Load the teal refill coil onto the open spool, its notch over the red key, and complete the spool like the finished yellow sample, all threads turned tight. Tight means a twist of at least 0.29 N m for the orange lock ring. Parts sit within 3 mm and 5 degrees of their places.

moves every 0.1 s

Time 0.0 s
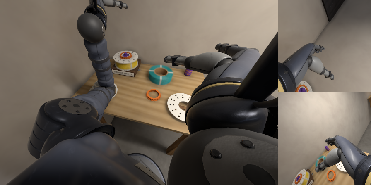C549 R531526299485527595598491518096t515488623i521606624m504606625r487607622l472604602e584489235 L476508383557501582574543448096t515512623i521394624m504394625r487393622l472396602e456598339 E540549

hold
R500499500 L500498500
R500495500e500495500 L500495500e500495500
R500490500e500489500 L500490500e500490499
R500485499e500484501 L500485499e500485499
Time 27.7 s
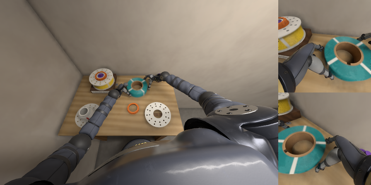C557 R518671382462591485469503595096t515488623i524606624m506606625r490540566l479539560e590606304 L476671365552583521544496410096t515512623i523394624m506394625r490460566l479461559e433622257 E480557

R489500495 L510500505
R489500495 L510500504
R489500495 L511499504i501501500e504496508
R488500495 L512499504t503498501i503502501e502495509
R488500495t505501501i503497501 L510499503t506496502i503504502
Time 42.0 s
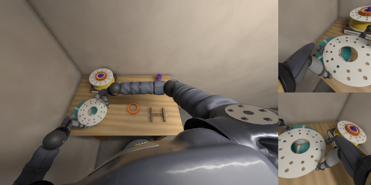C557 R432653329477593472428502569094t515492624i523601625m506601625r490540566l479540560e542601321 L403654293523593529583497444093t509508623i522397625m506402626r490459564l479460558e397608185 E480557

R447501504500491501500 L463501500501492500500
R458505502500493501500i502496501 L472505501500493500500t506497501e495497501
R471507501500495501500t505504502 L481507502500495500500
R484505499i503496501e481494496 L491504502
R492502497e491494500 L498501502501499500500
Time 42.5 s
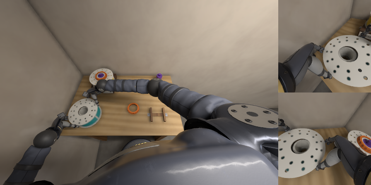C557 R415656331480593469421503561094t515492624i523601625m506601625r490540566l479540560e522596318 L389657292520593531588497453093t509508623i522397625m506402626r490459564l479460558e395606185 E480557

hold
hold
R498499496
hold
hold
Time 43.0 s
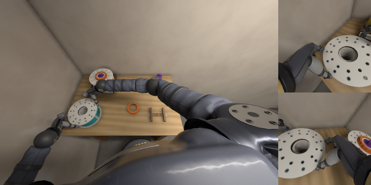C557 R414656332480593470421502561094t515493624i524601625m506601625r490540566l479540560e521595319 L388657292520593531588497453093t509508623i522397625m506402626r490459564l479460558e395606185 E480557

R499502497498500501500 L502498503499501500500
R499504497497500502500 L502499504498501501500
R499505497 L502500505
R498505497498500502500e499499500 L502501504499501501500
R498505496i502496501e498497501 L502503503
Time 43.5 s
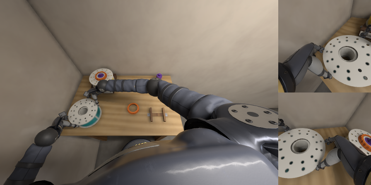C557 R414657332478592468421503561094t515493624i524601625m506601625r490540566l479540560e521595318 L388657293519594529588497453093t509508623i522397625m506402626r490459564l479460558e394607186 E480557

R498505496e498497501 L502504502
R498504496500500501500i501496501e498499500 L502503502
R498502496 L502501502
L502500502
R498500496
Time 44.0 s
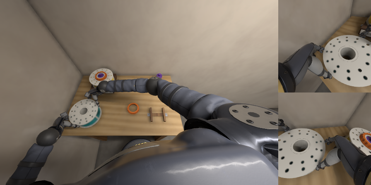C557 R414660332477592467421502561094t515493624i524601625m506601625r490540566l479540560e521594319 L388659293518594528588498452093t509508623i522397625m506402626r490459564l479460558e395607186 E480557

hold
hold
R498506496t506498499i502502500m500505500 L502505502t506498501i502501500m500498499r500500501
R499511497t506497499 L502510501t506500501i502499500m500496500l500501501
R503509503t506496499i502503499 L498508495t505503500i502498499m500493500
R507502511t505496499i502502499 L494502489t505504500i502497499m500493500r500501501
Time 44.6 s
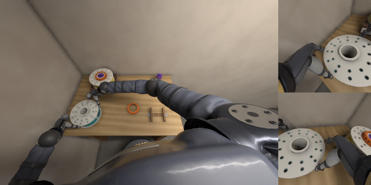C557 R415663333477592467421502561096t519489623i525604625m506606625r490540566l479540560e521596318 L387662292519594529588497452096t513510623i523398625m506397626r490459565l479461559e396608186 E480557

R510495515500499500500i500502499 L493495490t504503500i501496499
R511491514501498501500t497499500i499502500 L497490495i500496499
R513493512504492502500t495500500i498501500 L499486499
R518499512506486503500 L500485499
R523503513508480504500 L499483499
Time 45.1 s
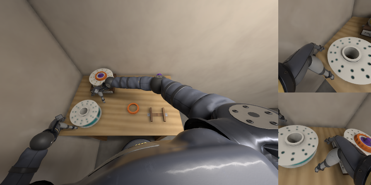C557 R422660340479593469413496548096t516487623i524606624m506606625r490540566l479540560e526594321 L386656289518594529588498452096t516512623i523395625m506394625r490460566l479461559e393603183 E480557

R527505513510475505500 L500484499t499500500e491490499
R528504514511473505500t499500500 L500485500
R529504514511472504500 L500487500
R530504511510471503500 L500489500
R532505507510471503500 L500491500
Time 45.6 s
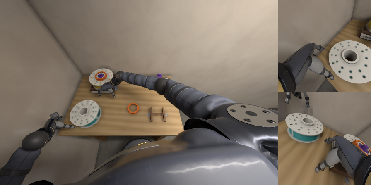C557 R438663347485596478401484499096t515488623i524606624m506606625r490540566l479540560e533598321 L386649289518594529588497452096t515512623i523395625m506394625r490460566l479461559e390600182 E480557

R533505502510471503500 L500494500
R535505498509471502500
R537504492509471501500
R539504488508471500500e520497506
R541504482508470500500e523497506
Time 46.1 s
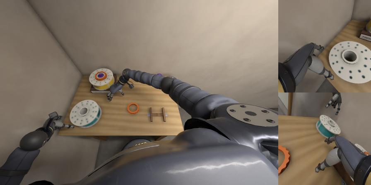C557 R457665344491599488416486447096t515488623i524606624m506606625r490540566l479540560e541598323 L386648289519594529588497452096t515512623i523395625m506394625r490460566l479461559e389599183 E480557

R542504479507470500500e526498505
R544505474507471499500e529499503
R544505472506471498500e529498502
R543505471506472497500
R540505473505474497500
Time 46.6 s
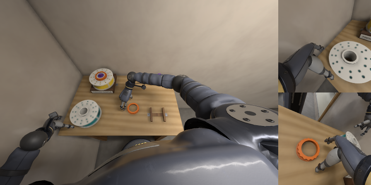C557 R478667331496600496450495413096t515488623i524606624m506606625r490540566l479540560e556597324 L386648289519594529588497452096t515512623i523395625m506394625r490460566l479461559e389599183 E480557

R533504478504479497500
R524503484503484498500
R513502491501491499500
R505501496500497499500
hold
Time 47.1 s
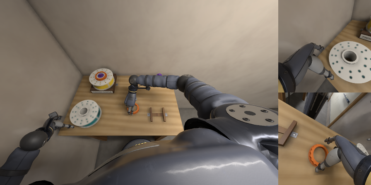C557 R489669324500600501473500404096t515488623i524606624m506606625r490540566l479540560e562596324 L386648289519594529588497452096t515512623i523395625m506394625r490460566l479461559e389599183 E480557

hold
hold
R499506501
R499513501t500504501i500496501m500496500
R500516501499500499500t500512501i500488501m500488500
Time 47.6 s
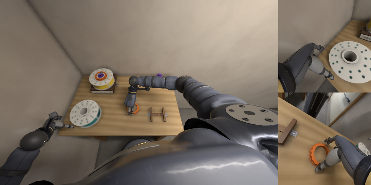C557 R489672325500600500473500404096t515490624i523603625m506604625r490540566l479540560e561597324 L386648289518594529588497452096t515512623i523395625m506394625r490460566l479461559e389599183 E480557

R500514501t500511501i500494501
R500509500500500500500t500506500i500496500m500495500
Rt500506501
Rt500515502i500492501m500493500r500500498l500500498
R500500499t500526502i499487502m500488500r500500497
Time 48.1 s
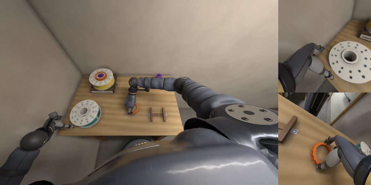C557 R489675325500600500473500404087t515496624i524597625m506597625r490540565l478540559e559599323 L386648289518594529588497452096t515512623i523395625m506394625r490460566l479461559e389599183 E480557

R500494500t501529501i499486502m500486500l501500497
R500486500t501530500i499485501m500485499r500500497 L502500500501500500500
R500478500t501529500r500500497l501501498e507489507 L515501500504498499500
R500473500l501500498 L530503500508496497500
R500467500500499500500r500500497l500500498 L543504500511495495500
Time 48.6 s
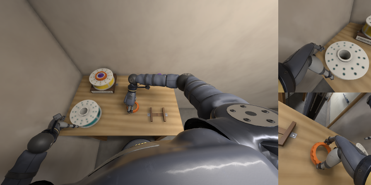C557 R489665325500600500473500404085t515497624i523597625m506597625r490540561l479540555e562595325 L394649290520591537589498455096t515512623i523395625m506394625r490460566l479461559e395603181 E480557

R497463499500498500500 L550505501513495495500
R488467499500495500500m500485500r500501497l500500498 L554506501514494494500e556526485
R478474499500491500500 L554506501514494494500e559521485
R471482498499489500500r500501498l500501498 L546506502513495494500
R470488498499488500500 L538505502511497495500
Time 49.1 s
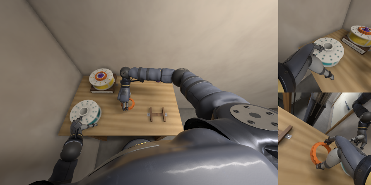C557 R479651324500600499486499401085t515497624i523597625m506597625r490541558l479540553e554590329 L420651291524577559593499464096t515512623i523395625m506394625r490460566l479461559e423616173 E480557

R475493499500490500500r499501498l500501498 L533504501509497496500
R482496499501493500500 L529504500507497496500
R491499499501496500500 L519502500505499497500
L508501500502500499500
hold
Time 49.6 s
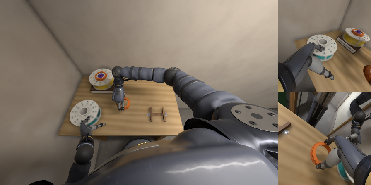C557 R472650324500600500496500400085t515497624i523597625m506597625r490542556l478541551e543589329 L431652292526570567594498466096t515512623i523395625m506394625r490460566l479461559e439617170 E480557

R499500500
hold
hold
B501500504
B505500514
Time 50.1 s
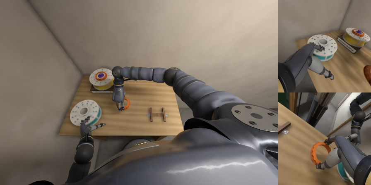C557 R472650324500600500495500400085t515497624i523597625m506597625r490542556l478541551e544589329 L430652292526570566594498466096t515512623i523395625m506394625r490460566l479461559e439617171 E480557

B511500529
R498500501 L498500501 B517501544
L497501501 B522501557
B526501565
B528502570
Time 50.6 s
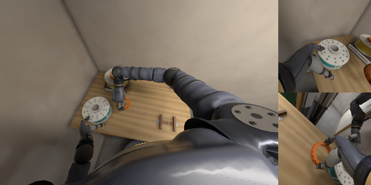C557 R472650324500600500495500400085t515497624i523597625m506597625r490542556l478541551e547589326 L430652291526570566594498466096t515512623i523395625m506394625r490460566l479461559e439617170 E480557

R499500500 B528502574
B528502572
B526502566
B523501559
B518501548
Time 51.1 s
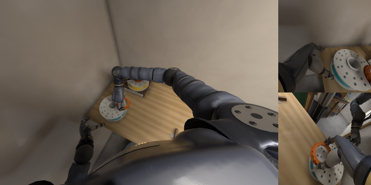C558 R472650324500600500495500400085t515497624i523597625m506597625r490542556l478541551e546588327 L430653291526570566594497466096t515512623i523395625m506394625r490460566l479461559e439617170 E480557

B514501535
R502499498500500500500 B508500520
hold
R503499499 L502499500
hold
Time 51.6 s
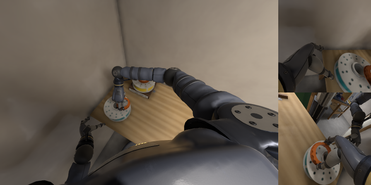C557 R472650324500600500496500400085t515497624i523597625m506597625r490542556l478541551e543589329 L430652292526570566594498466096t515512623i523395625m506394625r490460566l479461559e439617170 E480557

hold
hold
hold
hold
R500500500
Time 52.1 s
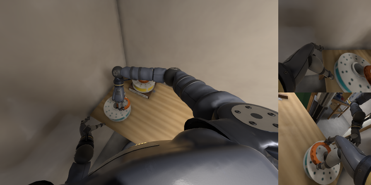C557 R473650324500600500495500400085t515497624i523597625m506597625r490542556l478541551e544589329 L431652292526570566594498466096t515512623i523395625m506394625r490460566l479461559e440617170 E480557

hold
hold
R495499500500498500500 L509502500503499499500
R491499499500496500500 L519504499506498497500
R488499498500495500500 L529508498508497495500e531496494
